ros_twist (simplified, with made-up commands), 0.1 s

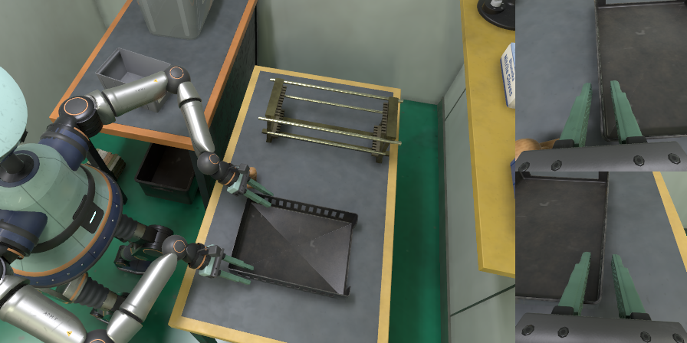R 586 -25 803, 83 5 -56, 2 -100 -6, 29. L 592 223 806, 80 -3 -60, 0 -100 5, 26. Camera 693 -329 1886, -12 51 -85, 97 23 0

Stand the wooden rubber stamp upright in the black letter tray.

right_twist: {linear: {x: 0.000, y: 0.000, z: 0.000}, angular: {x: 0.00, y: 0.00, z: 0.00}}
right_gripper: {position: 0.030}
left_twist: {linear: {x: 0.000, y: 0.000, z: 0.000}, angular: {x: 0.00, y: 0.00, z: 0.00}}
left_gripper: {position: 0.030}
